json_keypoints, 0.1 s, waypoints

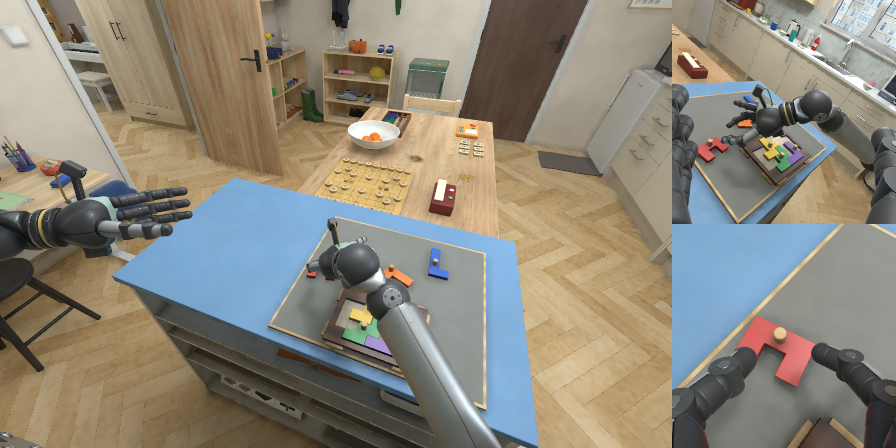R 612 174 946, 59 41 -69, 60 -80 4, 39, tips 0 -29 145, 23 103 129, 0 28 147, -23 103 129. L 422 383 1194, 53 -85 -7, -78 -51 35, 126, tips 0 76 145, 23 -74 147, 0 -74 147, -23 -74 147. Camera 136 26 1493, 73 20 -65, 26 -96 0
{"right": {"points": [541.1, 124.5, 1028.3, 594.3, 197.9, 944.3, 630.2, 150.6, 946.7], "thumb": [0.0, -29.3, 145.1], "index": [23.0, 102.7, 129.1], "middle": [0.0, 27.9, 146.5], "ring": [-23.0, 102.7, 129.1]}, "left": {"points": [359.3, 485.1, 1202.7, 365.0, 345.8, 1219.6, 479.6, 421.0, 1169.0], "thumb": [0.0, 75.8, 144.9], "index": [23.0, -74.1, 146.5], "middle": [0.0, -74.1, 146.5], "ring": [-23.0, -74.1, 146.5]}}

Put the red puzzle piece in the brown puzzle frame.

{"right": {"points": [555.8, 135.4, 1022.2, 607.4, 210.5, 938.7, 644.7, 164.3, 941.3], "thumb": [0.0, -29.7, 145.2], "index": [23.0, 102.7, 129.2], "middle": [0.0, 28.0, 146.7], "ring": [-23.0, 102.7, 129.2]}, "left": {"points": [358.9, 485.1, 1202.9, 364.6, 345.7, 1219.7, 479.2, 420.9, 1169.3]}}
